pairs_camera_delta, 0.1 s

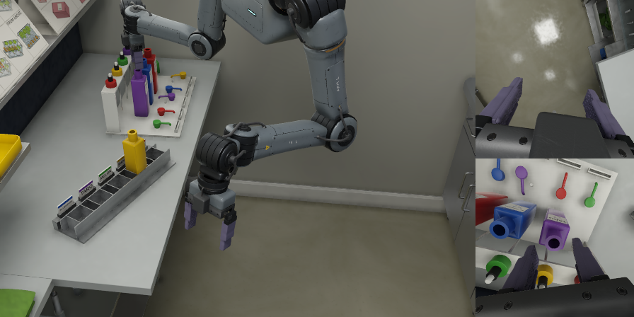R -370 -354 2059, -1 80 59, 37 56 -74, 52. L -68 168 1260, -12 87 48, -78 -38 50, 94. Base. Camera 1183, 1 -80 -60

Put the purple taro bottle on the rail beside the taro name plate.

R: position x=+0 y=+2 z=+3 rotation rx=-0.1 ry=+2.0 rz=+1.5 | L: position x=+0 y=+0 z=+0 | base forward=+0 left=+0 turn_left=+0.0
